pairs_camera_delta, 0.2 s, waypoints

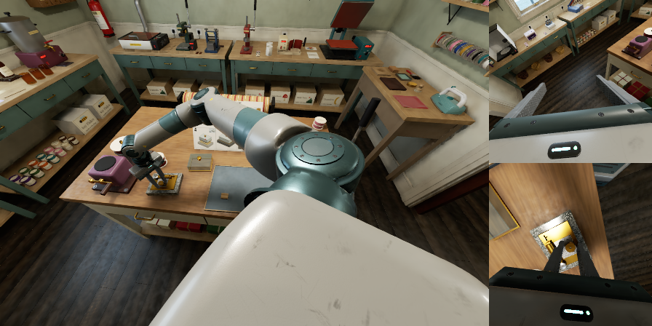R -424 99 822, -1 63 78, -55 65 -52, 33. L -566 387 -40, -72 7 69, 56 -53 63, 128. Base. Head -59 51. Camera 769, 0 -63 -78

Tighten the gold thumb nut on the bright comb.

R: position x=+0 y=+0 z=+0 rotation rx=+0.1 ry=-12.6 rz=-15.7 | L: position x=+0 y=+0 z=+0 | base forward=+0 left=+0 turn_left=+0.0 | head pan=+0.1 tilt=+0.0
